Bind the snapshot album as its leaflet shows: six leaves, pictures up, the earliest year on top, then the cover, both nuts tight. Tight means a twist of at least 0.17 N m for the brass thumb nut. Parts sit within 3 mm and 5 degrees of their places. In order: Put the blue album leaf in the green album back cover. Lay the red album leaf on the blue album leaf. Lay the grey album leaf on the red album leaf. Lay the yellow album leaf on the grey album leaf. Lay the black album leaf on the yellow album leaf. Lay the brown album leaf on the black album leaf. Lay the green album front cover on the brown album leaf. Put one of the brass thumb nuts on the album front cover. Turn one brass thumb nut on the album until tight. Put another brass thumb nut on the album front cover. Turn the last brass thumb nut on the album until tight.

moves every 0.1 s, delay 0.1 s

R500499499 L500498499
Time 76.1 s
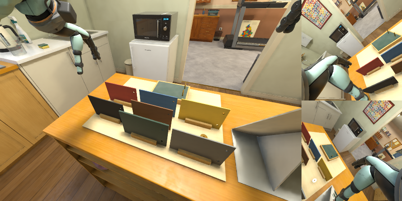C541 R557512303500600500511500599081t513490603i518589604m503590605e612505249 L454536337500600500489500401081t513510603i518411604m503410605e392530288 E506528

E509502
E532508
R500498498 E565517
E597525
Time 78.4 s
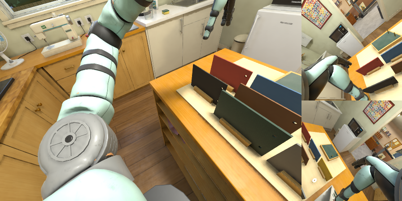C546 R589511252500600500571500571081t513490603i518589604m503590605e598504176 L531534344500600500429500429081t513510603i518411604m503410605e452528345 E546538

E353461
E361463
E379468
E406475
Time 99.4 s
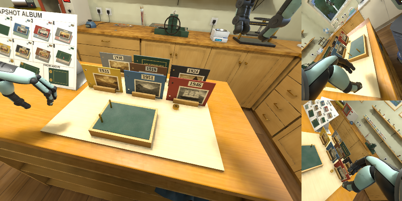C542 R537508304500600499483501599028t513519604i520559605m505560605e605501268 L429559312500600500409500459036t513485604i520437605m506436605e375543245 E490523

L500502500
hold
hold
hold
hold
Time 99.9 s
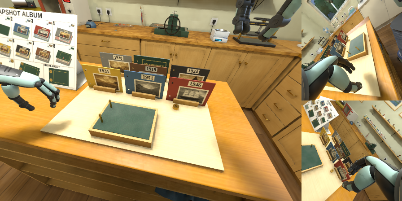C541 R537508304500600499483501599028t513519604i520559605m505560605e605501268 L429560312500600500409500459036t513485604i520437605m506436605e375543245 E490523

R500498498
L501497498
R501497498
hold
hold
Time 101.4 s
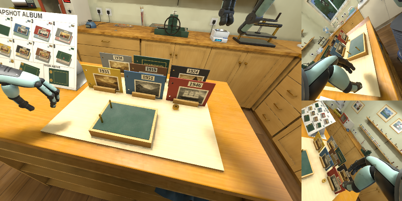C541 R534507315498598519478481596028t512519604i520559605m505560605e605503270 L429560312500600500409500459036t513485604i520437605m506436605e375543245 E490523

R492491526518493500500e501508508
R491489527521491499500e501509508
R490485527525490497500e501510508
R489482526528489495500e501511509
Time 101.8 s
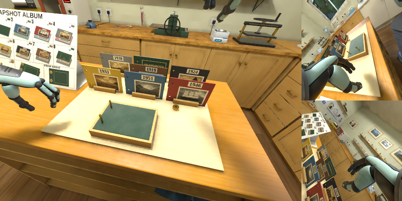C541 R530503327496590543467458584028t512519604i520559605m505560605e605505273 L429560312500600500409500459036t513485604i520437605m506436605e375543245 E490523

R488479523531488492500e502512509
R487476519534487489500e502513509
R485474514537486486500e502514509
R484474508540486483500e503514508
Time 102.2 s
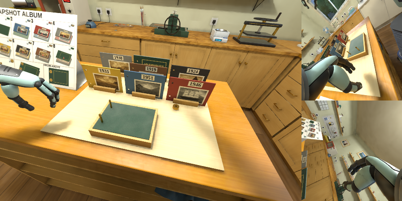C542 R523491338495555583442430543028t512519604i520559605m505560605e606511277 L429560312500600500409500459036t513485604i520437605m506436605e375543245 E490523

R482475500542487480500
R480478492544487477500
R478484484546488474500
R478490478548490472500
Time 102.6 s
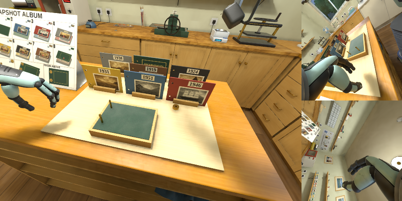C541 R515481338488504599419442493028t512519604i520559605m505560605e607515279 L429560312500600500409500459036t513485604i520437605m506436605e375543245 E490523

R477496473550492470500
R478504471552495468500
R480511471554498466500
R482517475555501466500
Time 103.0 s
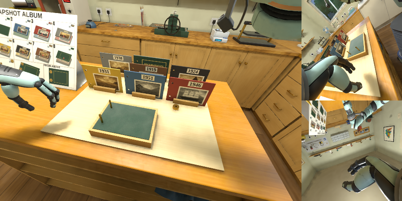C541 R505479325466444576408505462028t512519604i520559605m505560605e609521281 L429560312500600500409500459036t513485604i520437605m506436605e375543245 E490523

R484522480556503466500
R486528487556504466500
R489533494554505467500
R493537501552506467500e498510507
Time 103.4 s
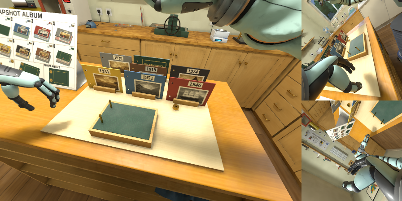C541 R497490317432429520428569502028t512519604i520559605m505560605e609524282 L429560312500600500409500459036t513485604i520437605m506436605e375543245 E490523

R498539508550506467500e499510506
R503540515546506467500e497508506
R507538519542506467500e498507505
R511535523538506469500e499507504
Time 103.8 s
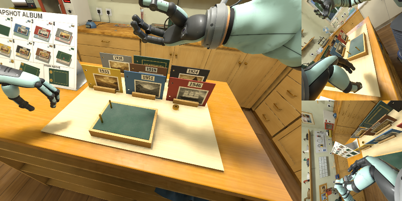C541 R496512322404477486474568568028t512519604i520559605m505560605e609529284 L429560312500600500409500459036t513485604i520437605m506436605e375543245 E490523

R514531526534507470500e498505504
R516526527529507472500e498504504
R518521525526507474500e498504504
R519518523522506476500e499504503
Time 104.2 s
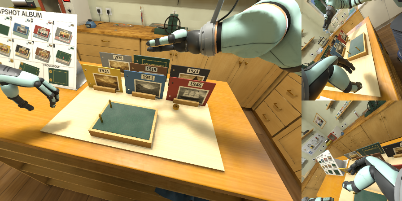C541 R502525333402520493502538592028t512519604i520559605m505560605e609530285 L429560312500600500409500459036t513485604i520437605m506436605e375543245 E490523

R519514521519506478500e499504504
R517510519516506481500e499503503
R515506516512505485500e499502503
R513504511509504488500e499502503
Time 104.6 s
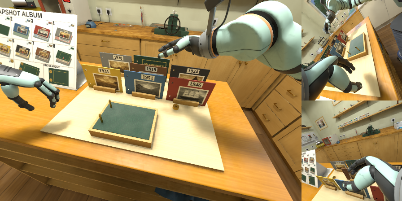C542 R511533344415551512518507598028t512519604i520559605m505560605e609532285 L429560312500600500409500459036t513485604i520437605m506436605e375543245 E490523

R510502507507503491500e499502502
R506500504504502495500e499501502
Re498501503
R500499499
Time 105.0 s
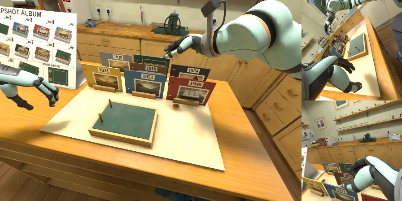C542 R514534346420557519522498598028t512519604i520559605m505560605e609532285 L429559312500600500409500459036t513485604i520437605m506436605e375543245 E490523

R500499499
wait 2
R500504500
R499513501
R498520503501500500500
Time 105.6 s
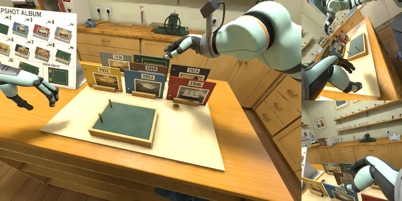C542 R514535347420557519522499598028t512519604i520559605m505560605e609532285 L429559312500600500409500459036t513485604i520437605m506436605e375543245 E490523

R497522504
R497522503
R497521503
R498514502
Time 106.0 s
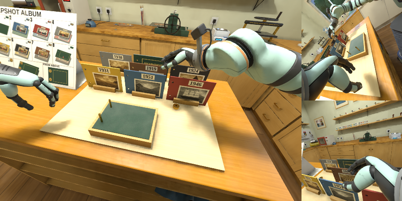C542 R513545349420557519522498598028t512519604i520559605m505560605e609536286 L429559312500600500409500459036t513485604i520437605m506436605e375543245 E490523

R500505500500500499500
hold
hold
R499505499t500504500i500496500m500497500
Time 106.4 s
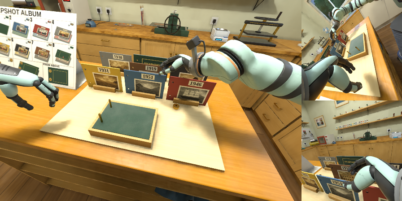C542 R512549349420558519521498598028t512519604i520559605m505560605e609538287 L429559312500600500409500459036t513485604i520437605m506436605e375543245 E490523

R497512500t500506500i500495500m500495500
R495515501i500495500
R495517500500500501500t500505500i500494500m500495500
R496516500t500504500i500494500m500495500
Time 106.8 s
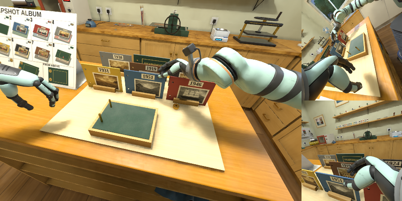C542 R511554350421558519521498598019t512524605i520555606m505556605e608541288 L429559312500600500409500459036t513485604i520437605m506436605e375543245 E490523

R496513500t500504500i500494500m500495500
R498507499t500504500i500494500m500495500
Rt500505500i500494500m500495500
Rt500505500i500494500m500495500
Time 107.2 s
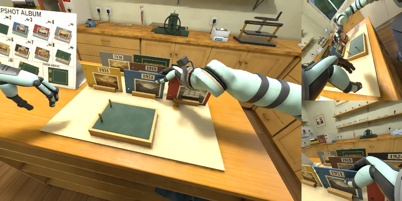C542 R509560350420557519521498598008t513528605i520548606m505550605e608544289 L429559311500600500409500459036t513485604i520437605m506436605e375543245 E490523

Rt500505500m500495500
R500499499t500500499i500498499m500495500
Rt501507498i499494498m500498499
Rt502520492i497489496m499494496
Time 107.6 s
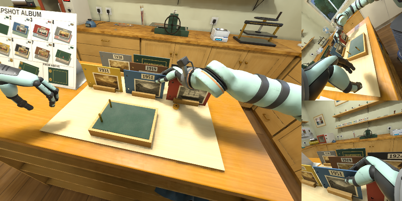C542 R509560350420557519522498598001t513531605i520544606m506545606e608544290 L429559312500600500409500459036t513485604i520437605m506436605e375543245 E490523

Rt504530485i495485493m499489493
Rt504531483i495483492m499488492
Rt504531483i494483491m500487492
hold
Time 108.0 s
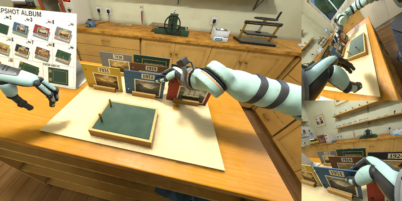C542 R509560350420557519522498598000t513533604i521543606m502543604e608544290 L429559312500600500409500459036t513485604i520437605m506436605e375543245 E490523

R501497499i495482491
R500488499
R500479499
R501475499
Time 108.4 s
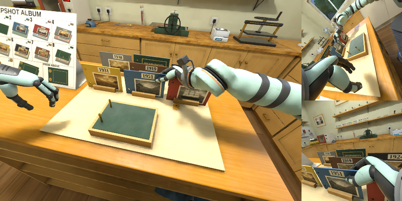C542 R509558350420557519522498598000t513533604i520543606m506543604e607543289 L429559311500600500409500459036t513485604i520437605m506436605e375543245 E490523

R501475498
R500484498
hold
hold
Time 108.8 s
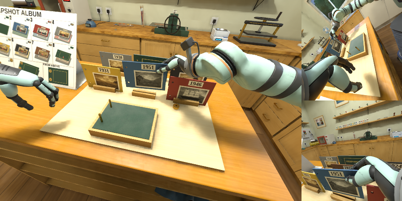C542 R509550350420557519522498598000t513533604i520543606m506543604e607539290 L429559312500600500409500459036t513485604i520437605m506436605e375543245 E490523

hold
R500493495493501502500
R499488490486501503500
R498485488483501504500
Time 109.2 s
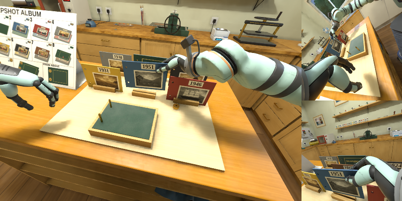C542 R509548349419557515522506597000t513533604i520543606m506543604e606537289 L429559311500600500409500459036t513485604i520437605m506436605e375543245 E490523

R497486487483501504500
R497488487483501504500
R498490488483501503500
R498492489482501502500
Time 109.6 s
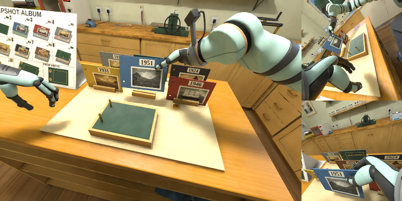C542 R508543343416554502523532592000t513533604i520543606m506544604e604534291 L429559312500600500409500459036t513485604i520437605m506436605e375543245 E490523

R497494488482501502500
R496497488483501502500
R496500488483501502500
R496502489482501502500
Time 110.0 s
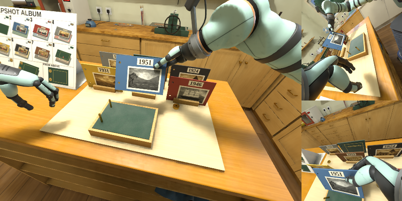C542 R506542338414550489523557579000t513533604i520543606m506544604e601533293 L429559312500600500409500459036t513485604i520437605m506436605e375543245 E490523

R496503489482501501500
R496504489483501501500m498488493
R496504489483501501500
R496505489483501501500
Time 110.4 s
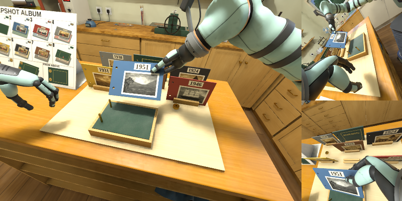C542 R504543334413545479523574563000t513533604i520543606m506544604e598533294 L429559311500600500409500459036t513485604i520437605m506436605e375543245 E490523

R496506489483501501500
R496508489482501501500
R496509489482501502500
R496509489483502502500
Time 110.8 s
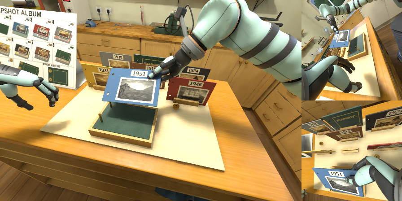C542 R502547329412537469523589540000t513533604i520543606m507544604e596535296 L429559311500600500409500459036t513485604i520437605m506436605e375543245 E490523

R497510489483502502500
R497511488482501502500
R497513489482501502500
R498513491485501502500
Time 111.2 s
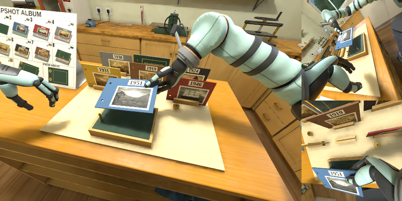C542 R500551324410525463521597514000t513533604i520542606m507544604e594540298 L429559311500600500409500459036t513485604i520437605m506436605e375543245 E490523

R498512492488501502500
R499509494493500501500
R500506497497500500500
hold
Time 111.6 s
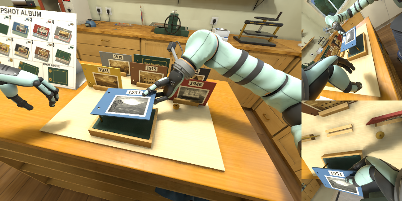C542 R499557321409515461519598496000t513533604i520542606m507544604e594546299 L429559311500600500409500459036t513485604i520437605m506436605e375543245 E490523

hold
hold
R500502498498500501500
R500505498495500501500t505531483i495484492
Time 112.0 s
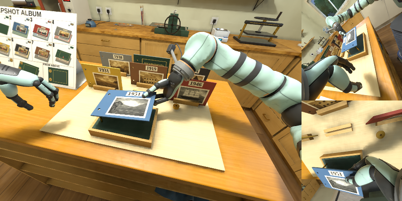C542 R499558321409515461519598495000t513533604i520542606m507544604e594546299 L429559311500600500409500459036t513485604i520437605m506436605e375543245 E490523

R501506499496500501500
R501505499
R500503498
R500502498
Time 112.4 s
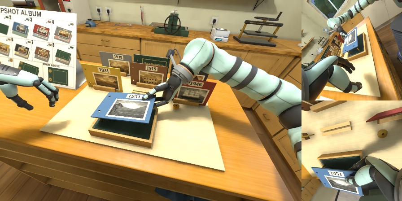C542 R499560321409512460518598490000t513533604i521542606m507544605e594549299 L429559311500600500409500459036t513485604i520437605m506436605e375543245 E490523

R500503499
R501503499
R501503499
R501503499
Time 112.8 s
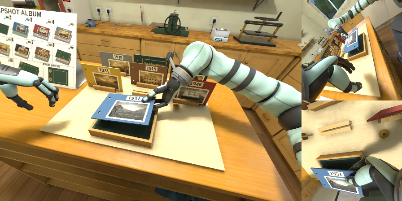C542 R499563321409512460517598490000t513533604i521542606m507544605e595550299 L429559311500600500409500459036t513485604i520437605m506436605e375543245 E490523

R500502499
hold
hold
hold
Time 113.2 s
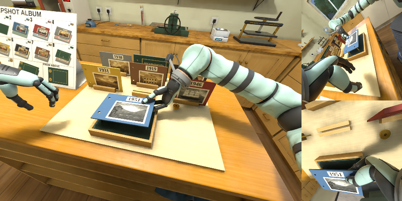C542 R499564321409512460517598490000t513533604i521542606m507544605e595550299 L429559311500600500409500459036t513485604i520437605m506436605e375543245 E490523

R501494498
R501491498
R501490499
R500490499
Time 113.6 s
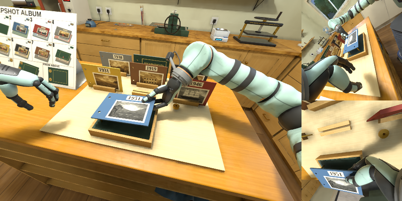C542 R499562320409512460518598490000t513533604i521542606m507544605e595549299 L429559311500600500409500459036t513485604i520437605m506436605e375543245 E490523

R500493499
hold
hold
R501497498499499498500
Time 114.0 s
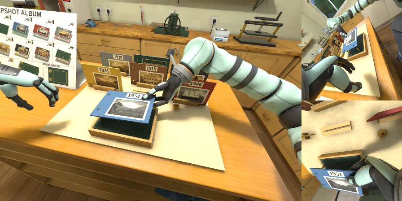C542 R499560321409512460518598490000t513533604i521542606m507544605e594548299 L429559311500600500409500459036t513485604i520437605m506436605e375543245 E490523

R501497498497498496500t506531483m497486492
R500499498
R500502498
R501503499
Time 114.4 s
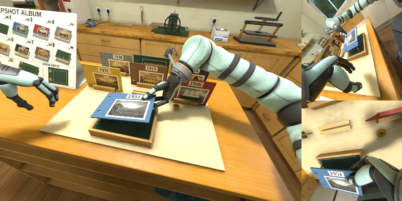C542 R499560320410514458521597488000t513533604i521542606m505544605e593547300 L429559311500600500409500459036t513485604i520437605m506436605e375543245 E490523

R501503499
R501503499
R500503499
R500503499
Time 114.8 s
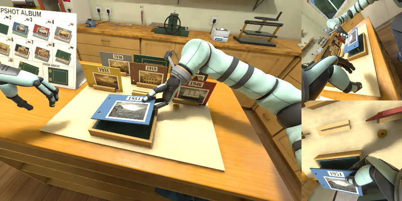C542 R499562320410514458521597488000t513533604i521542606m505544605e593548300 L429559311500600500409500459036t513485604i520437605m506436605e375543245 E490523

R501503498
R501502498
hold
hold
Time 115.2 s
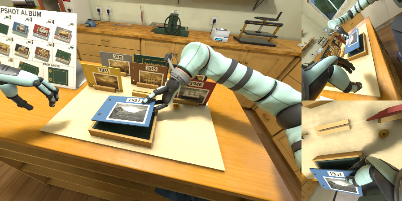C542 R499564320410514458521597488000t513533604i521542606m505544605e593549299 L429559311500600500409500459036t513485604i520437605m506436605e375543245 E490523

R501498499
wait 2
R501501499499500499500t503517493i497492496m499493496
R501504499499499498500t501500500i500499500m500499500
R500503499500499498500t500499500i500501500m500501500
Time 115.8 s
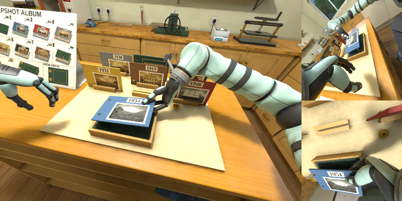C542 R499565320411515457523596487000t513533604i521543606m505545605e593549300 L429559311500600500409500459036t513485604i520437605m506436605e375543245 E490523

R500501499500500498500t500499500i500501500m500501500
Rt500499499i500504500m500502499
R503498498t500499499i501505500m500503499
R506498498t501493500i500510499m500508500
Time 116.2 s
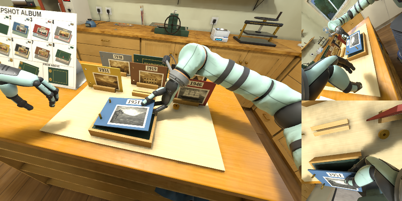C542 R499565320411517457525596487003t512530604i521543606m505547605e592549300 L429559311500600500409500459036t513485604i520437605m506436605e375543245 E490523

R509498498t500487500i501519498m500513500
R514498497t500490500i500515498
R519499496t500495500i499509500m500506500
R524498497
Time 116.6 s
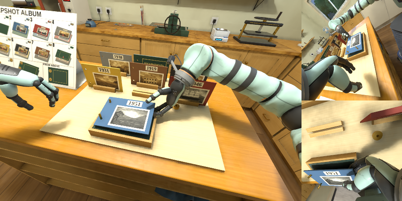C542 R504565319411517457525596487028t513519604i521559605m505560605e596548298 L429559311500600500409500459036t513485604i520437605m506436605e375543245 E490523

R526495499501500500500e515492489
R523489503507499499500m500499500
R518482506514498499500
R516480507516498499500
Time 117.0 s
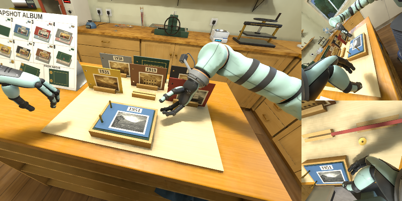C541 R515562322412522459525597498028t513519604i520560605m505560605e604544293 L429560312500600500409500459036t513485604i520437605m506436605e375543245 E490523

R516478508517498498500
R516478507518498498500
R516479506518498499500
R516479507517498499500
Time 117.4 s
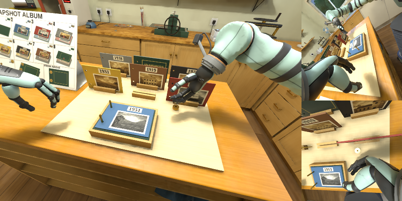C541 R521555325413533463527594521028t513519604i520560605m505559605e607539289 L429560312500600500409500459036t513485604i520437605m506436605e375543245 E490523

R516479507517498499500
R516481507517498499500
R517483506517498498500
R517485506517498498500
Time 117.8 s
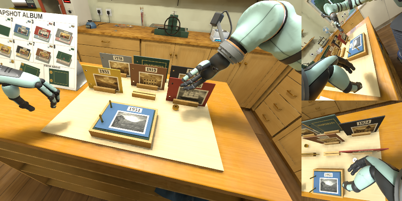C541 R528547329415544470528585545028t513519604i520560605m505559605e611534284 L429560312500600500409500459036t513485604i520437605m506436605e375543245 E490523

R517487506518498499500
R518490505518498499500
R518491505517498499500
R518493505517498499500
